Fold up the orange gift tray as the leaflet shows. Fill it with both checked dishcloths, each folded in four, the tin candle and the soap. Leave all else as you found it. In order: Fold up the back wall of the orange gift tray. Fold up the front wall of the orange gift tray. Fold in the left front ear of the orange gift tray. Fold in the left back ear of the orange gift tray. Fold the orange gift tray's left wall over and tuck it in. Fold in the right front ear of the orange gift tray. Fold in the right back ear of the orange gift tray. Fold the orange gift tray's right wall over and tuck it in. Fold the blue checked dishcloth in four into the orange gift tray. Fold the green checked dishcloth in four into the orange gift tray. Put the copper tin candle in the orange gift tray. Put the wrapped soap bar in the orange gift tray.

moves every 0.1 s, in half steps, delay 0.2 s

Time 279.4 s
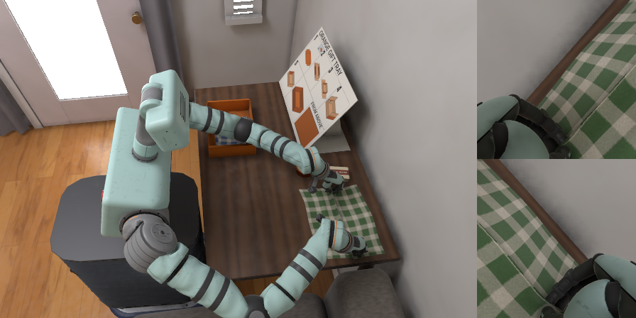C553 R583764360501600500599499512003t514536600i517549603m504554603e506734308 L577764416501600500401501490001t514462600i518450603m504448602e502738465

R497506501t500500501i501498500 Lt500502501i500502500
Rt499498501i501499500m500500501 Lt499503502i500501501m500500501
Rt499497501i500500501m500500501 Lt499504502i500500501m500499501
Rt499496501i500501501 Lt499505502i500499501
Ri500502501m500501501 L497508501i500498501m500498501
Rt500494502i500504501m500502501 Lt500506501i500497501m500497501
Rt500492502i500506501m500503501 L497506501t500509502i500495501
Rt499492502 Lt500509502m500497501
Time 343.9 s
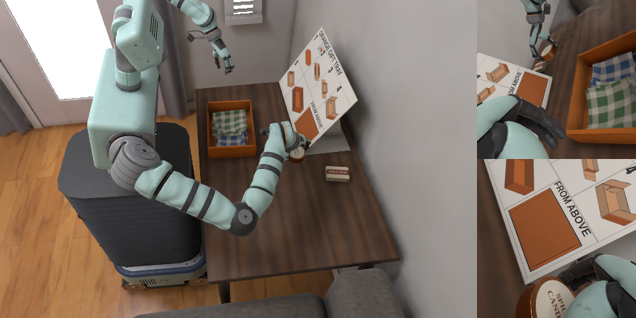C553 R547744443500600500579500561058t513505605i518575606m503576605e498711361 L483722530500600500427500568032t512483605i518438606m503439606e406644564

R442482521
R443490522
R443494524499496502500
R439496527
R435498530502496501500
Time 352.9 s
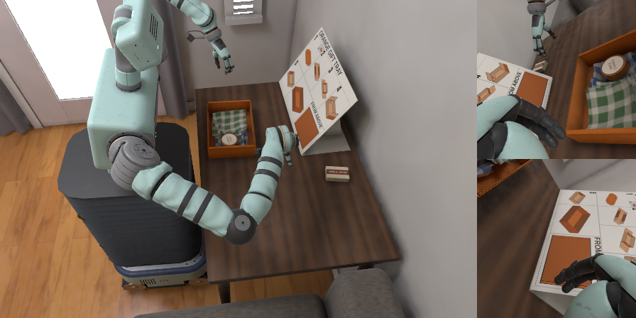C553 R544740439531595492526499597076t513495604i518583605m503584606e497705353 L483722530500600500427500568032t512483605i518438606m503439606e406644564

R565514484497488488500
R561516487499488488500
R558518489499488488500
R555518490498488490500
R552520493497492492500
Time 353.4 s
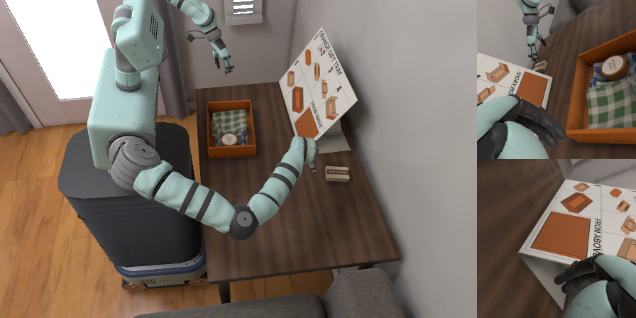C553 R565745435542591496512499599075t513495604i518583605m503583606e498706356 L483722530500600500427500568032t512483605i518438606m503439606e406643564

R550522497499496493500t500501500i500499501
R547526498
R543530498
R536532499
R527534499t500501500i500499500m500498500
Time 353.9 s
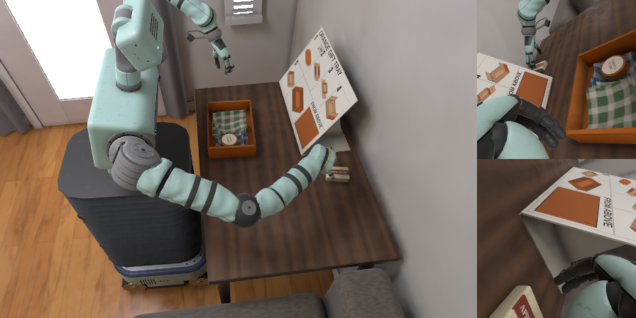C553 R579752433546589497507500600074t513496604i518583606m503583606e501709367 L483722530500600500427500568032t512483605i518438606m503439606e405643564

R513534500t500505501i500498500m500499500
R505532498t500501500i500499500
R501518498
hold
R496498498
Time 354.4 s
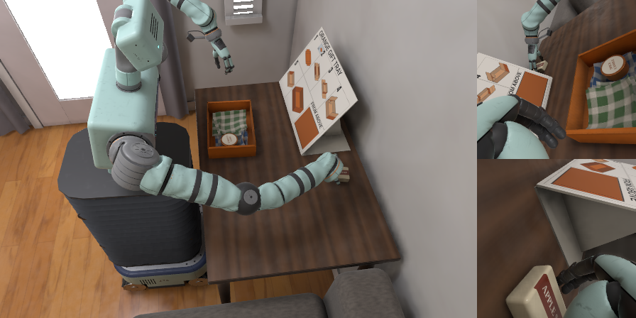C553 R585762433547588497507500600070t513499605i518581606m503582605e502711377 L483722530500600500427500568032t512483605i518438606m503439606e405643564

hold
Rt500503500i500499500m500498500
R494496499t500505500i500497500m500496500
Rt500507500i500494500m500493500
R495496497t500511500i500490500m500489500
Rt500505500i500490500m500489500
Rt500504500i500492500m500495500
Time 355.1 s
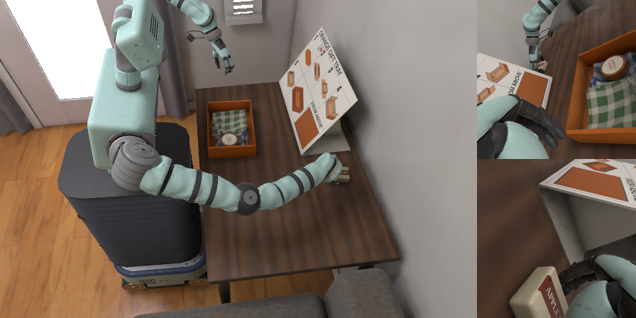C553 R585762433547588497507500600064t513502605i518578606m503579605e502712377 L483722530500600500427500568032t512483605i518438606m503439606e405643564

Rt500504500i500497500m500496500
Rt500503500i500500499m500499500
Rt500511499i500496499m500496499
Rt501518498i500491499m500494499
Rt501519497i500489499
Rt501520497i500487499m501491498
Rt501520497
hold
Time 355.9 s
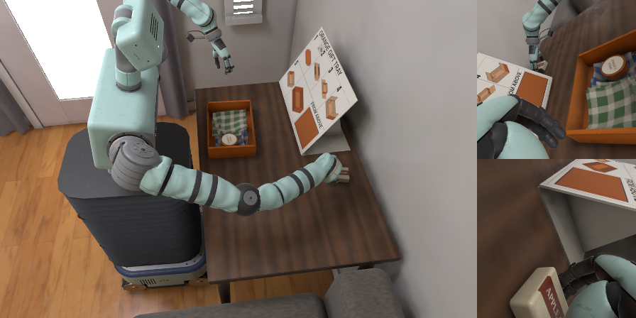C553 R585762433547588497507500600047t513510604i518569605m504569605e502712377 L483722530500600500427500568032t512483605i518438606m503439606e405643564

Rt501519497
hold
Rt501518498i499489499m500492499
Rt501517498
Ri499490499
Rt501516498
R496496498m500493499
Ri500491499
Rt501515498
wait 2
R490478498t501519497i499489499m500492498
R486460498t501521497i499488499
R483454499
R478458499
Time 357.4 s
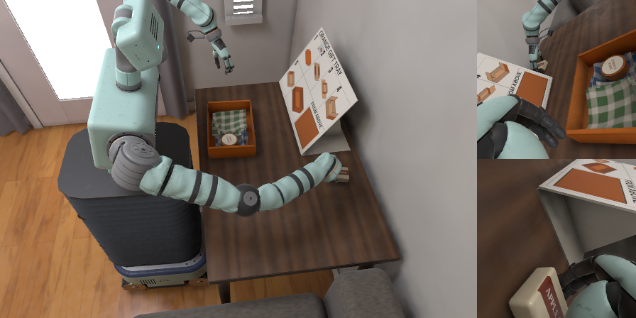C553 R584760433547588497507500600047t513509604i518569605m503569606e501712375 L483722530500600500427500568032t512483605i518438606m503439606e405643564

R471464500
R466468502
R461470504500498500500
R454470505
R444472507502498501500
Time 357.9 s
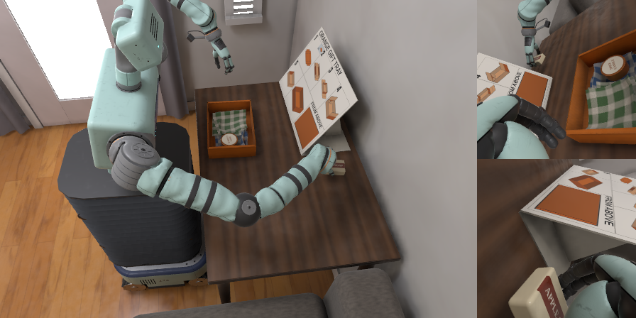C553 R578751434547588497507500600046t513509604i517569605m503569605e501709366 L483722530500600500427500568032t512483605i518438606m503439606e405643564

R437476508
R431478510499496502500
R430478514
R430480514
R429484515502498501500
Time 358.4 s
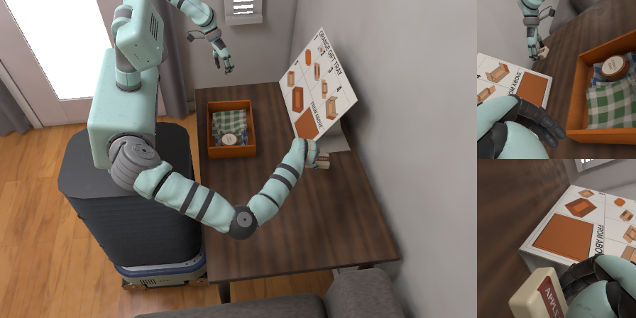C553 R563744436547588498505500600046t514509604i517569605m503569605e498708356 L483722530500600500427500568032t512483605i518438606m503439606e405644564

R432488519
R435490521499496502500t499521497
R436492523499496502500
R435492527
R433492530502496501500
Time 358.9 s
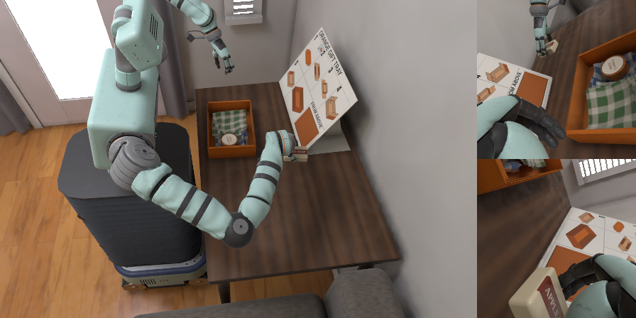C553 R544741441547588499503500600046t513509604i517569605m503569605e496708352 L483722530500600500427500568032t512483605i518438606m503439606e406644564

R433492535
R433492539500496500500
R432492541
R434494542500496500500
R437494546
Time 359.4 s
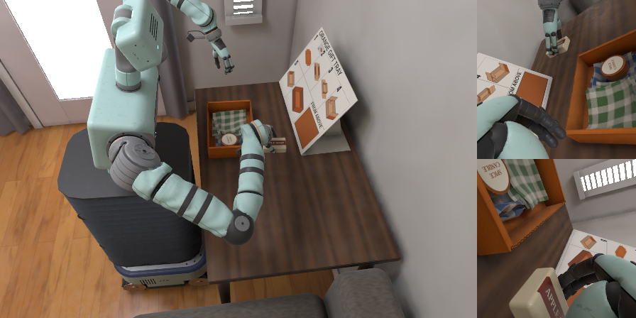C553 R526739450547588500501500600046t512510604i517569606m503569605e497711356 L483722530500600500427500568032t512483605i518438606m503439606e406644564

R439494546499496502500t502520497m500491499
R440494547
R444494549502496501500
R448494551
R451496548500498500500
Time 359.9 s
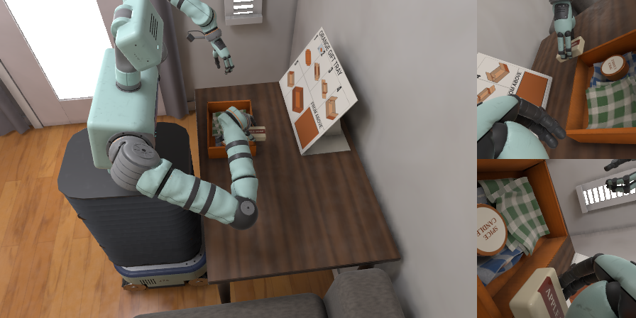C553 R509739463547588501498500600047t513509605i517569606m503569606e499714369 L483722530500600500427500568032t512483605i518438606m503439606e406644564

R457496549500496500500
R461496550
R465498552
R468502555500496500500
R470506559
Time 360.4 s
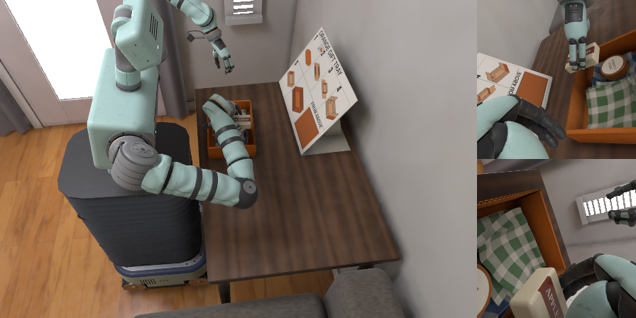C553 R498738476546588502495500600046t513509605i517569606m503569606e500715386 L483722530500600500427500568032t512483605i518438606m503439606e406643564

R472512555503496499500
R477514549503496499500
R482518534
R488526521500498500500
R493536510
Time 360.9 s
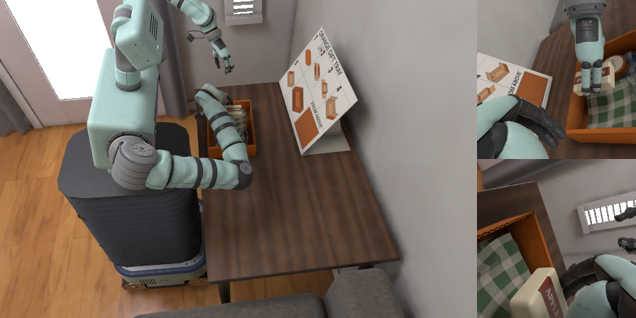C553 R490742493546589504492500600046t513509605i517569606m503569606e497717401 L483722530500600500427500568032t512483605i518438606m503439606e406643564

R496542505
R497542501
R496536498
R497518496
hold
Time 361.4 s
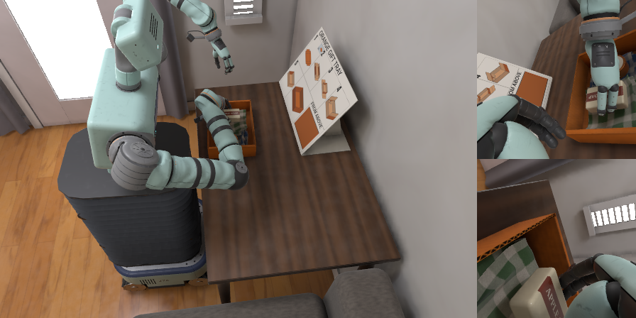C553 R488753497546589504491500600046t513509605i517569606m503569606e494722403 L483722530500600500427500568032t512483605i518438606m503439606e406643564

Rt500521497m501491498
hold
hold
hold
hold
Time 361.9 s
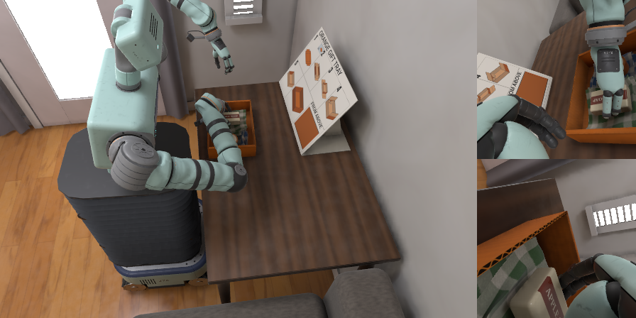C553 R488755497546589504491500600046t513509605i517569606m503569606e493723403 L483722530500600500427500568032t512483605i518438606m503439606e406643564

R500498500
hold
R499496497
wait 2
R498498499
R498504499
R496508498
